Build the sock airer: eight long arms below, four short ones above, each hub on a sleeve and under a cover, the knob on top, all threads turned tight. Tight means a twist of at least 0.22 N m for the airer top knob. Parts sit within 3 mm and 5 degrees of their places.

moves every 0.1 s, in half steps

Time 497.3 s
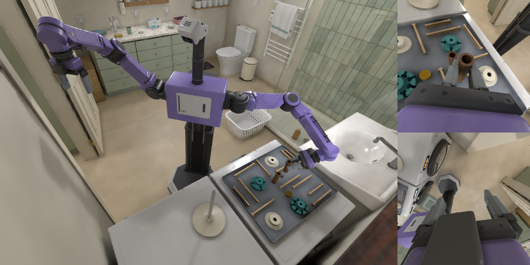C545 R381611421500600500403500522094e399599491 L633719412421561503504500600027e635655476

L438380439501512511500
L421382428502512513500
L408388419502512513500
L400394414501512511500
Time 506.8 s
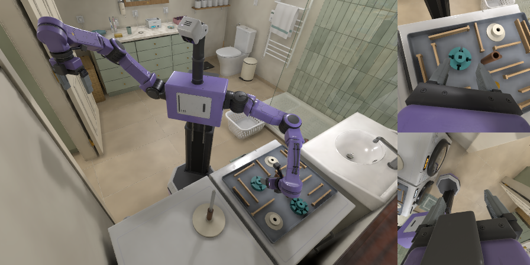C545 R381611421500600500403500522094e398598491 L602723390494578562600501509062e624662435

L518500509
hold
hold
hold
hold
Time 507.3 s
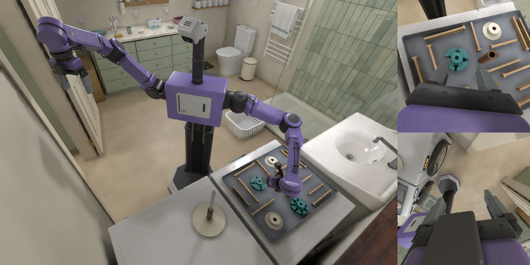C545 R381611421500600500403500522094e398598491 L604723390496578562600500506062e625662436

B500500495
B500500482
R498500501 B500500464
R495500503 L496498500 B500500448
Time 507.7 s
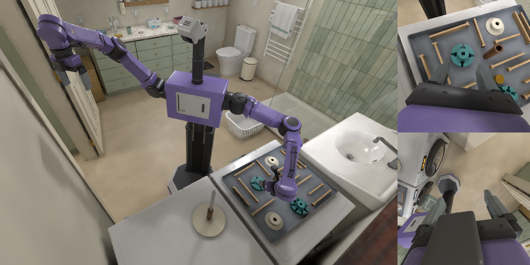C545 R376611429500600500404500529094e398598496 L596723384500578563600501499062e621662430

L495498498500502500500 B500500440
R494502505 L495498498 B500500439
B500500446
B500500458
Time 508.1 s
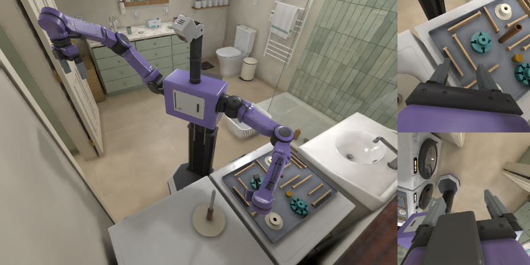C545 R364611453500600500411501545094e398599516 L573722370511578562598500482062e607662411

R505498497 B500500476
L504502500
R504498496 L505502502
hold
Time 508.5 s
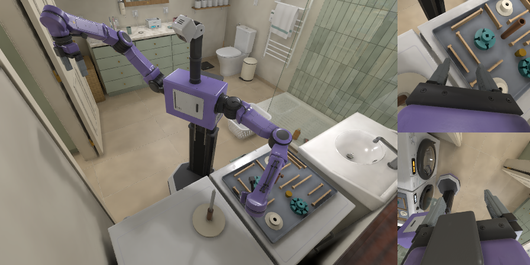C545 R364611457500600500412500547094e399599520 L570723368513578561598501479062e603662407

hold
R498500501
hold
hold
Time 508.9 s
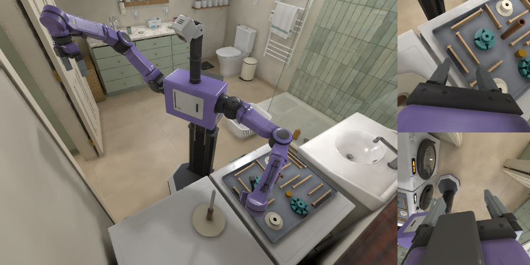C545 R364611457500600500412500547094e399598520 L571723369513578561598501479062e603662407

hold
hold
hold
hold
L510500502500506500500
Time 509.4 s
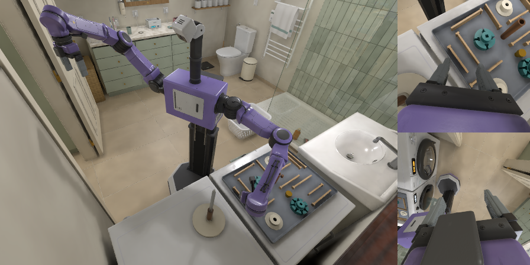C545 R364611456500600500412500547094e399598520 L571723369513578561598501479062e603662407

L526500503500514500500
L555502506500528500500
L583502509500540500500
L618504512500558500500
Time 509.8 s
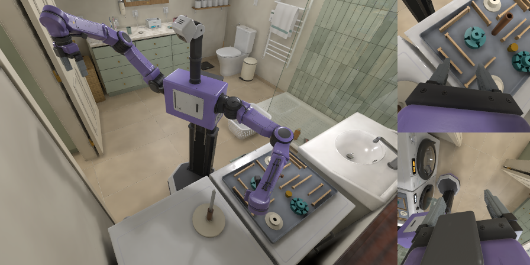C545 R364611456500600500412500547094e399598520 L579723369522578558593501464062e605661409

L648506513502572499500
L666506510504582496500
L678508506507586492500
L684510501510588488500
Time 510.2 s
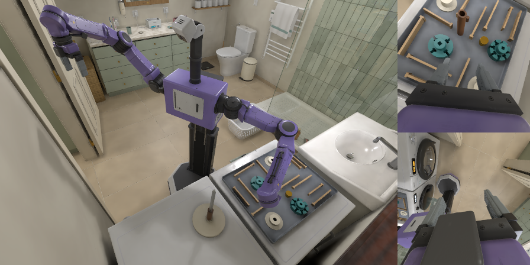C545 R364611456500600500412500547094e399598520 L605724371545577546571500429062e612658418

L685512494511588486500
L682514489511588481500
L675518483509584478500e528470564
L654522481506574477500e523478549
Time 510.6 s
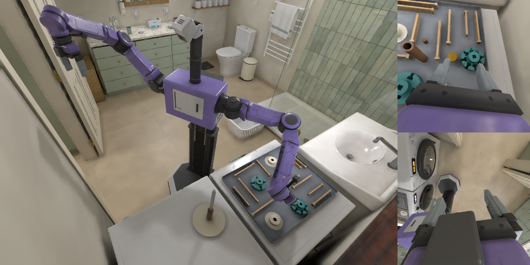C545 R364611456500600500412500547094e399598520 L633727369568569524533500406062e618655428

L628524478504562478500e514482536
L591526481503546483500
L558526486503530487500
L531518491
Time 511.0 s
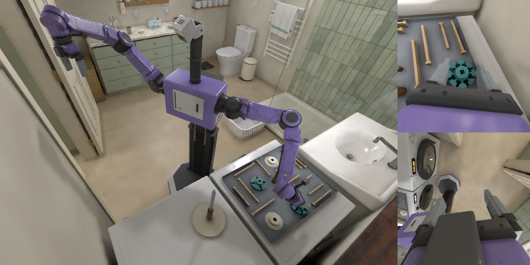C545 R364611456500600500412500547094e399599520 L647731366578562508510500400062e620653432

hold
hold
hold
hold
L500514500498500501500
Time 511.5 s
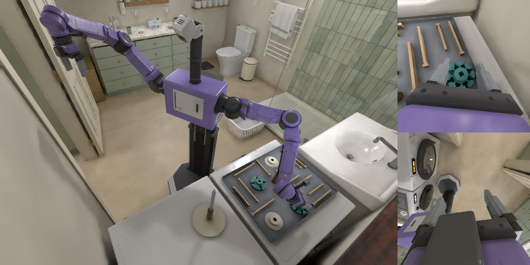C545 R364611456500600500412500547094e399599520 L648732366579561506508500400062e620653432

L500528500
L500546500
L500556500
L500554500
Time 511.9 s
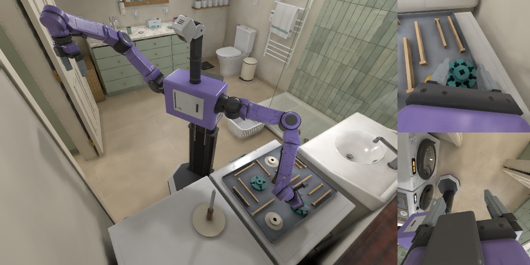C545 R364611456500600500412500547094e399599520 L648738366578562506508500400062e619655429

L498544501
L498528501
L498514501
hold
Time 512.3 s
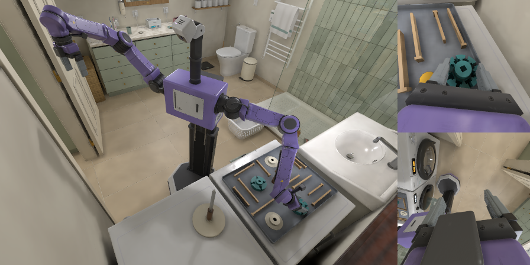C545 R364611456500600500412500547094e399599520 L648743366578562506508500400062e617656427

L500502500500500500467
L500500500
hold
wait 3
L500488500
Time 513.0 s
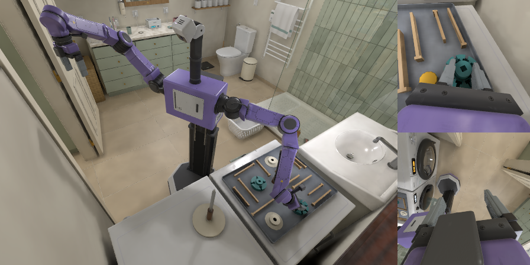C545 R364611456500600500412500547094e399599520 L648743366578562506508500400039e617656427

L500474500
L500450500
L500434500
L498434496500502500500
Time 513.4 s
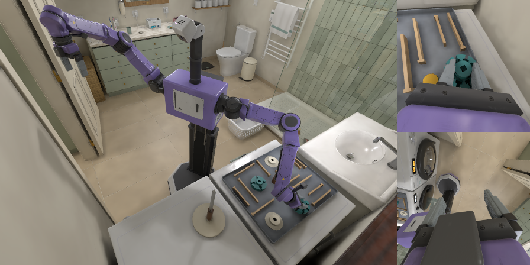C545 R364611456500600500412500547094e399599520 L648738366578562506508500400039e619655429

L494444488499504503500
L481456467500512504500
L465464439500522509500
L442466408500534513500
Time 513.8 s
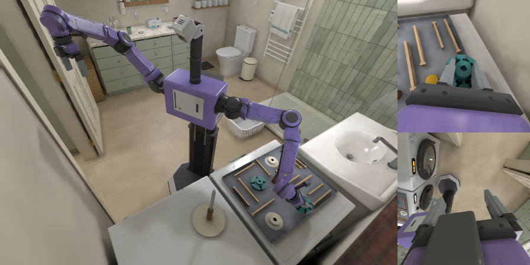C545 R364611457500600500412500547094e399599520 L646730362577564502503500400039e620653432

L422464385499544516500
L404462372500548518500
L391460369503550519500
L383458371505550518500
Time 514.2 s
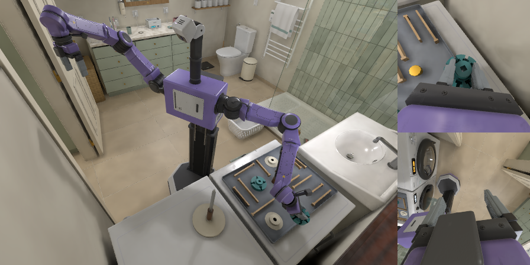C545 R364611456500600500412500547094e399599520 L633724343569571485479500402039e617656427

L374458375505548518500
L369456382504546516500
L363452392505544513500
L357448404505540513500
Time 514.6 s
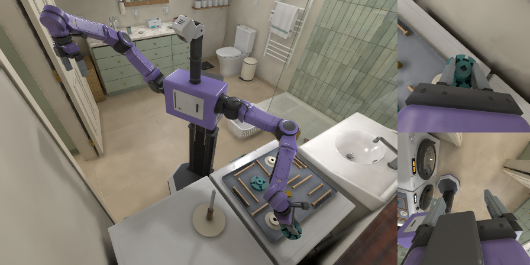C545 R364611456500600500412500547094e399599520 L613718325557577472456500410039e612658417

L353446413505536511500
L350444425505532509500
L347440436504528507500e434508435
L343438451503522505500
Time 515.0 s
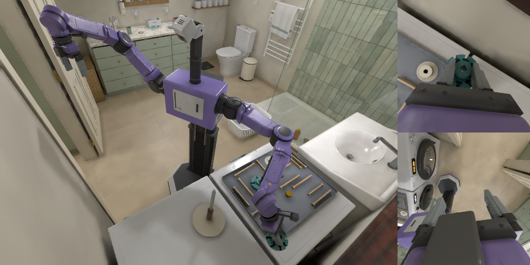C545 R364611456500600500412500547094e399599520 L590709312547581465440500420039e603659406

L342436463502516504500
L341434477501512502500
L343430490
L342428506498502496500e414488449
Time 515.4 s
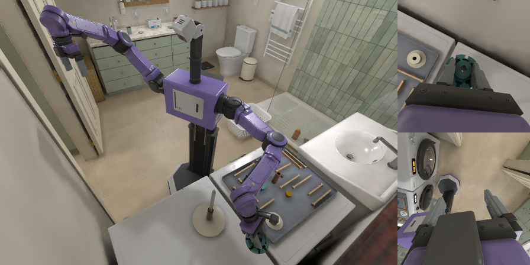C545 R364611456500600500412500547094e399598520 L565700308543582462434499425039e591659397

L345428518496496496500e411484453
L348426532495490494500e409482457
L353426543494486492500
L355426555494482492500
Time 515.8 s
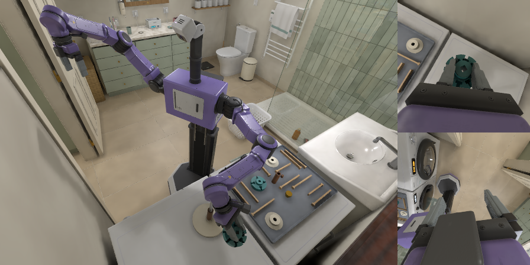C545 R364611456500600500412500547094e399598520 L542689311546580462437499422039e576656390

L361426566493478490500e394422477
L366424577492474488500e388386492
L374424588492470484500e378358512
L384424599491464482500e363342535
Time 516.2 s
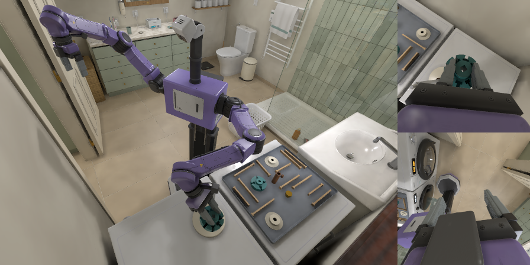C545 R364611456500600500412500547094e399598520 L519678323555576465446500416039e560642387

L395424607491458482500e349344561
L409426613490454480500e342358582
L423430613491454482500e347386595
L442444603492458484500e370416593
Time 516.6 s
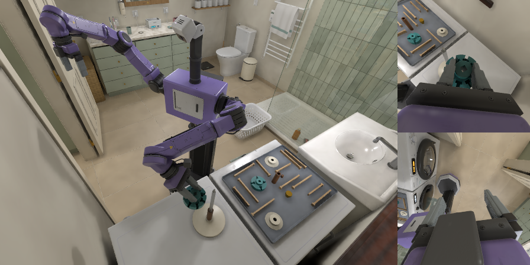C545 R364611456500600500412500547094e399598520 L503667340570567475465501406039e536619397

L463458586493464486500e397444581
L487476558495474491500e437464557
L502492535497482495500
L510500515
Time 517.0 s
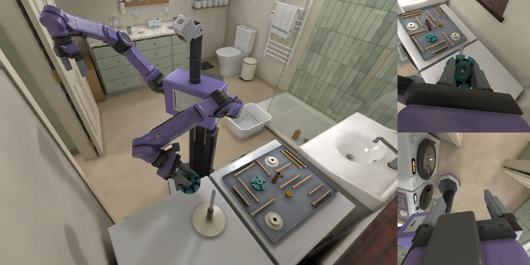C545 R364611457500600500412500547094e399598520 L499662351577562484480500402039e524612408

L508502507
hold
hold
hold
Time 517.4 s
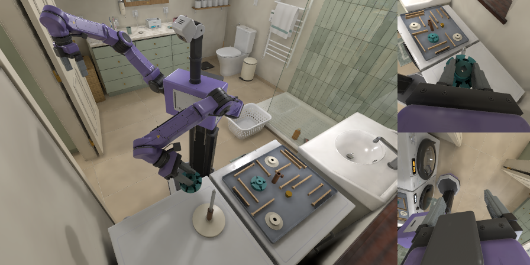C545 R364611456500600500412500547094e399598520 L500663352577562486482500402039e523611409

hold
L513500498
L527500495
L549500491
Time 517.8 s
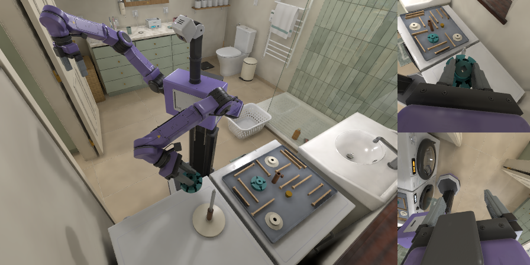C545 R364611456500600500412500547094e399598520 L501663352577562486482499402039e525611408

L570500487
L586500484e575484484
L593500484502498499500e581488484
L588502484
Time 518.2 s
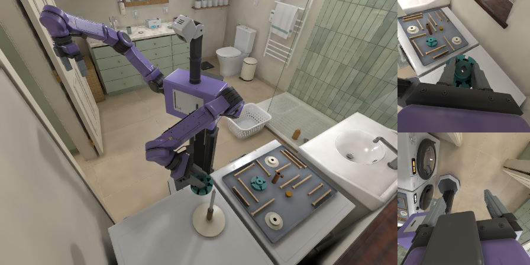C545 R364611456500600500412500547094e399599520 L513663349577562486482500402039e535608406

L579504487
L558512491
L538518494499500498500
L519522497
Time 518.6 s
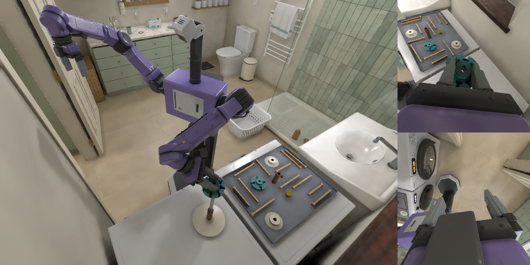C545 R364611456500600500412500547094e399599520 L524664347578562487483500401039e544608405

L508524498
L502524499
L500522500
L500520500
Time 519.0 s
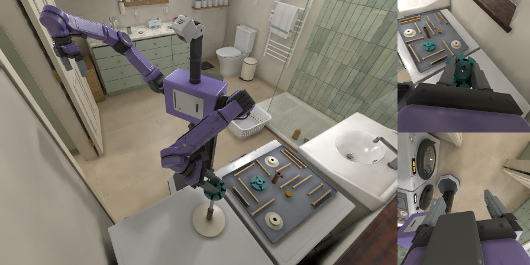C545 R364611456500600500412500547094e399599520 L524668347578561487483500401039e545609403

L501518502
L501516502
L501514502
L500510500
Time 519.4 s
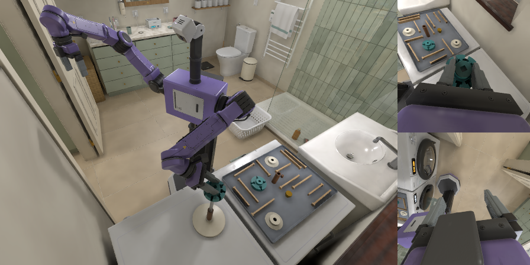C545 R364611456500600500412500547094e399599520 L525671347578561487483500401039e545610403

hold
hold
hold
L500512500
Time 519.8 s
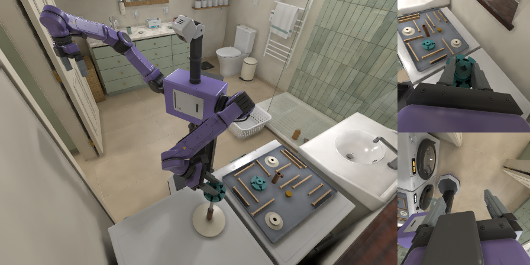C545 R364611456500600500412500547094e399599520 L525672347578561487483500401039e545610402

L500526500e503514487
L500546500e503524480
L500562500
L500572500
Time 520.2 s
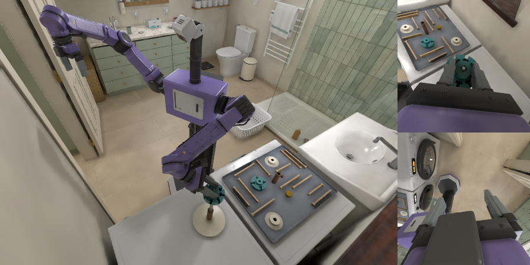C545 R364611456500600500412500547094e399598520 L524679347578561487483500401039e545613400

L501576502
L501578502
L500580500
L500580500e496544475
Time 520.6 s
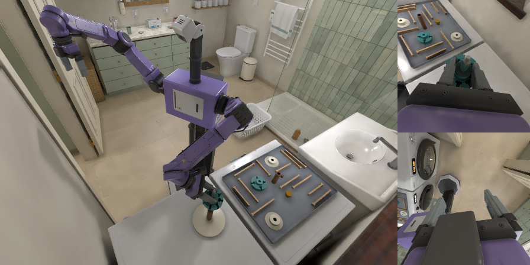C545 R364611456500600500412500547094e399598520 L525691347578561487483500401039e544618397

L500578500
L500578500
L500578500
L500574500
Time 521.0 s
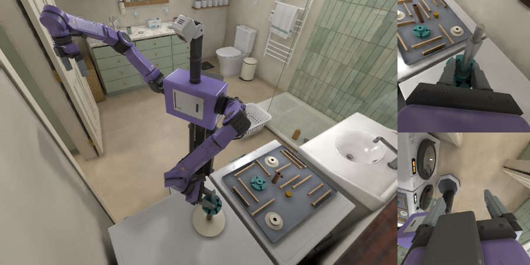C545 R364611456500600500412500547094e399598520 L524703347578561487483500401039e542625393

L501568502
L501556502e497536486
L501544502
L500532500
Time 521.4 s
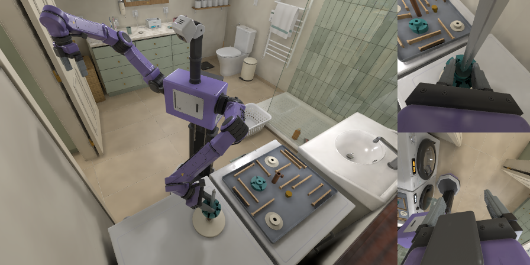C545 R364611456500600500412500547094e399598520 L525712347578561487483500401039e541631391

L500524500
hold
hold
hold
hold
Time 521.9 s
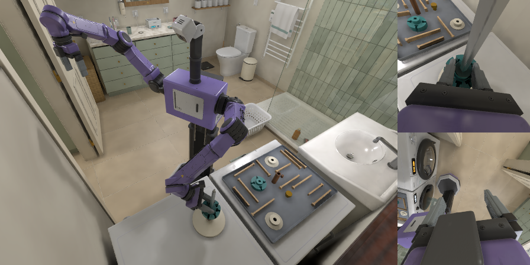C545 R364611457500600500412500547094e399598520 L524715347578561487483500401039e541633390

L500502500500500500523
hold
hold
hold
L495496503
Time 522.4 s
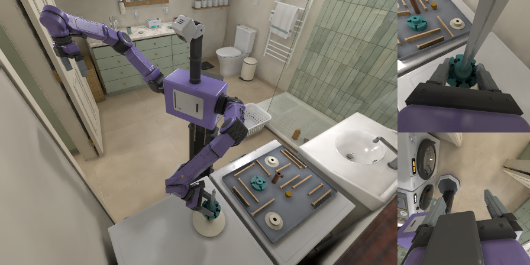C545 R364611456500600500412500547094e399598520 L524715347578561487483500401062e541633390

L484488504
L470478506
L454468507
L447458506501496502460
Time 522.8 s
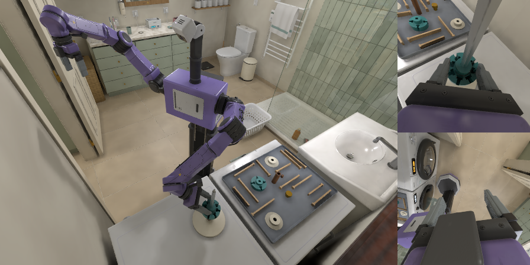C545 R364611456500600500412500547094e399598520 L521712348578561487483500401062e538632391

L449452501503488505500
L459450489503470514500
L470450477503450523500e479508502
L487456462501426533500e486526494
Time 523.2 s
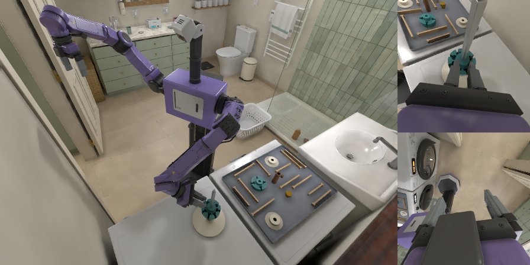C545 R364611457500600500412500547094e399598520 L514705347575566497496500400022e533630393

L504464446499402543500e495548485
L522476437495386547500e503566476
L535484431489376548500
L546494427482372545500
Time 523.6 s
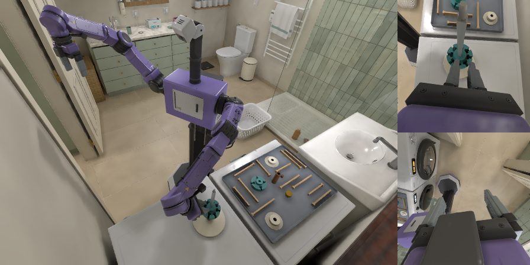C545 R364611456500600500412500547094e399599520 L515700338549581532550504413022e532639390

L557502426478370540500
L570512426475370535500
L580520428472368530500
L592528429471366523500
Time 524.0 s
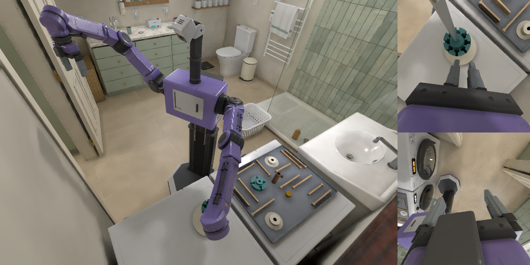C545 R364611456500600500412500547094e399598520 L525702327504591541593511465022e542648387

L606536431471366519500
L618546436471366514500
L630556443474366511500e649446537
L639566452477368507500e641462543
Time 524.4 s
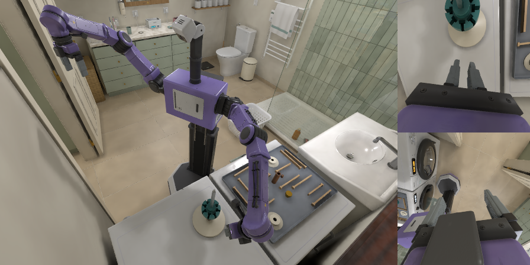C545 R364611456500600500412500547094e399598520 L542708317474595518592519534022e564639389

L648574461481370507500e626478546
L649580472484378508500
L650586482487386509500
L639586492489400510500
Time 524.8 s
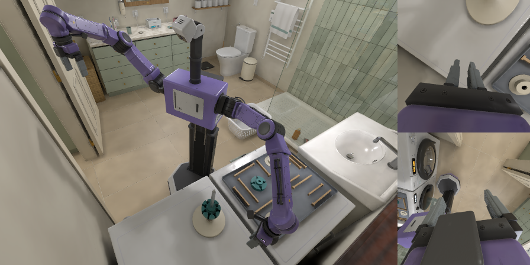C545 R364611456500600500412500547094e399598520 L565720311467594489550527582022e582637395

L622580501492418511500
L596566503494438510500
L568550506495458507500
L542532503496474504500
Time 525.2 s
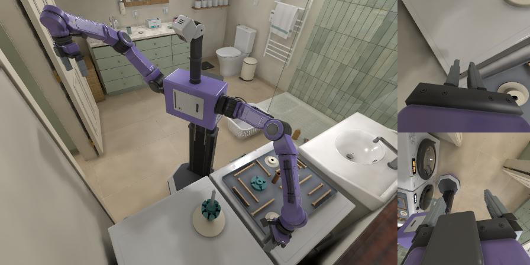C545 R364611456500600500412500547094e399598520 L582731311469591473514532594022e591640399

L522518504
hold
L503502501
hold
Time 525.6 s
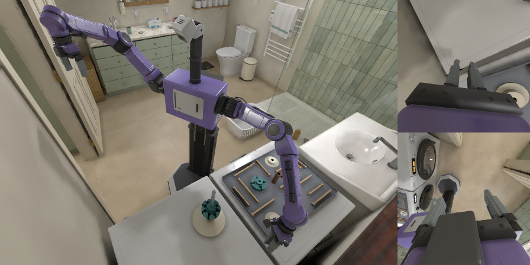C545 R364611456500600500412500547094e399598520 L585733311470591470508533594022e592641400

hold
B500500503
B500500514
B500500529
R504500498 L504502500 B500500543
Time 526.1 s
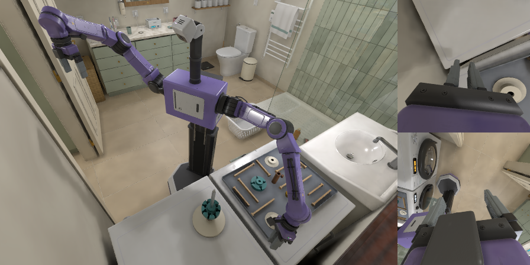C545 R365611451500600500410501544094e398599515 L592733315471591469505533594022e596641403

R504498496 L507502501 B500500554
R504498496 B500500564
L504500503500498500500 B500500571
R502500499 B500500574
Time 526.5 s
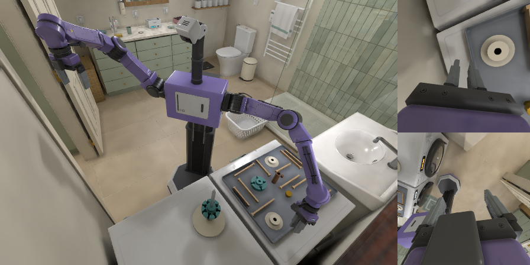C545 R378611426500600500404500527094e398598495 L625733334477591465487533593022e613641421

L501498502 B500500573
B500500570
B500500563
B500500554
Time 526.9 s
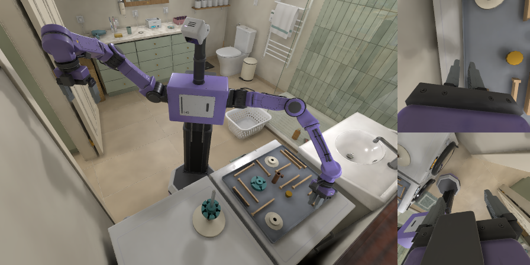C545 R397611401500600500400500506094e402598473 L658733362485591460467533589022e627640446

L497500499 B500500541
R496500502 B500500528
R495500503 L495498498 B500500513
R493500504 L496498496
